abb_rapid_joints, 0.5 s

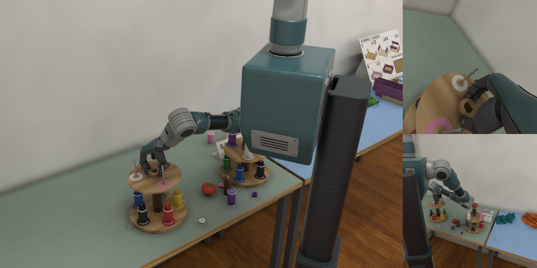R joints 23 31 -53 122 5 -91 61, 444 -45 182, 0 0 -100, 100 -6 0, 28, tips 15 25 124, 24 68 125, 6 68 125, -10 42 56, -22 42 51. Torso joints 869. Base. Camera -110 793 885, 36 -79 -50, -91 -41 -1
MoveAbsJ [23.0,30.5,-53.3,122.0,4.7,-91.0,61.5], vmax, fine, tool0;
g_MoveTo 27.9;
Set_thumb [15.2,24.9,124.3];
Set_index [24.2,67.7,125.5];
Set_middle [6.3,67.9,125.4];
Set_ring [-9.9,42.1,56.2];
Set_little [-21.7,41.7,50.8];
Set_torso [868.7];
Set_base [0.0,0.0,0.0];

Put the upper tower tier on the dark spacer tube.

MoveAbsJ [21.4,31.1,-54.0,120.1,3.7,-87.2,61.3], vmax, fine, tool0;
g_MoveTo 13.4;
Set_thumb [17.9,53.5,115.1];
Set_index [21.9,52.9,121.3];
Set_middle [5.8,53.0,119.4];
Set_ring [-10.4,41.6,56.8];
Set_little [-21.0,40.9,51.3];
Set_base [0.0,0.2,0.0];
